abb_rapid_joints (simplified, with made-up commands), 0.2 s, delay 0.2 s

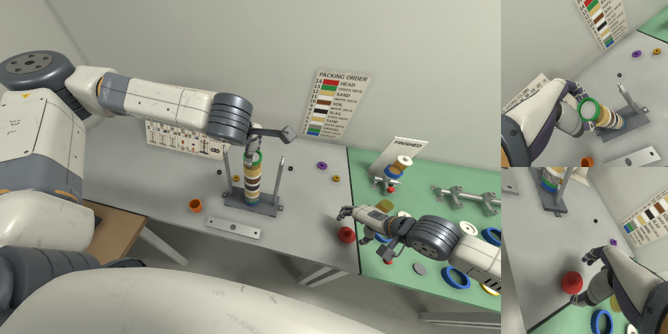R joints 44 76 -77 123 50 -34 19, 414 -251 65, 0 0 -100, 76 64 0, 76, tips 15 2 124, 24 92 126, 7 93 125, -10 41 66, -21 40 59. L joints 100 42 -97 132 58 -86 93, 463 104 274, 1 0 -100, -100 -1 -1, 48, tips 15 -16 124, 24 -79 125, 6 -79 125, -10 -43 56, -22 -42 51. Torso joints 730. Base. Head 15 51. Camera 123 19 655, 61 16 -78, 26 -97 0
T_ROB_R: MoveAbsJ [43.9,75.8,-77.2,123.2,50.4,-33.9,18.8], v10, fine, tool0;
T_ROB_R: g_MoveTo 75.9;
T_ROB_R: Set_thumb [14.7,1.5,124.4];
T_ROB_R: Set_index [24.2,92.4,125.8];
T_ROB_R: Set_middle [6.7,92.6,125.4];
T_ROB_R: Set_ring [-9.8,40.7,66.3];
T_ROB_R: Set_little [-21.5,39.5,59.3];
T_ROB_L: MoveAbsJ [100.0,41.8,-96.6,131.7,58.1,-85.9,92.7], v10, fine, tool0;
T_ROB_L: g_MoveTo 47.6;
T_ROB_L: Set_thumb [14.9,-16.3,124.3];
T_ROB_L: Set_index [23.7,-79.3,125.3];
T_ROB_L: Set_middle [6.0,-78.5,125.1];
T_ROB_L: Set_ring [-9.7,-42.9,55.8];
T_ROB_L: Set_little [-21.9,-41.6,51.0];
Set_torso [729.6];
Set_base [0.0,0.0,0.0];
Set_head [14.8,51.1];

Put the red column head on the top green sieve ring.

T_ROB_R: MoveAbsJ [43.6,76.0,-77.4,122.8,50.5,-33.2,18.3], v10, fine, tool0;
T_ROB_R: Set_index [24.2,92.2,125.8];
T_ROB_R: Set_middle [6.7,92.4,125.4];
T_ROB_R: Set_ring [-9.8,40.7,66.4];
T_ROB_R: Set_little [-21.2,39.5,58.7];
T_ROB_L: MoveAbsJ [100.0,41.5,-96.5,132.1,58.4,-86.3,93.2], v10, fine, tool0;
T_ROB_L: g_MoveTo 33.2;
T_ROB_L: Set_thumb [18.0,-51.4,114.0];
T_ROB_L: Set_index [21.8,-60.0,121.4];
T_ROB_L: Set_middle [6.2,-60.3,120.0];
T_ROB_L: Set_ring [-9.8,-43.2,55.8];
T_ROB_L: Set_little [-21.2,-40.8,51.7];
Set_base [0.0,-0.2,0.0];
